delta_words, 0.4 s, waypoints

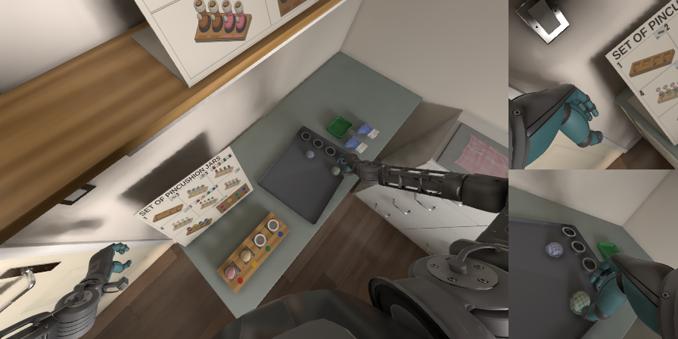R 441 804 328, 0 100 0, 8 0 100, 49, tips 15 15 125, 24 79 125, 6 79 125, -10 40 66. L -449 663 -69, -2 100 0, 58 1 -82, 29, tips 15 -25 124, 24 -69 125, 6 -69 126, -10 -40 66. Base. Head -19 69. Camera 872, 0 93 36, 100 0 0

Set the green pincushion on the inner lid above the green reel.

R left 1 down 39 near 1 tipaway 0t500500500i500499500m500500500r500500500 L right 0 open 1t500500500i500500501m500500500r500500500 B500500500 E500500
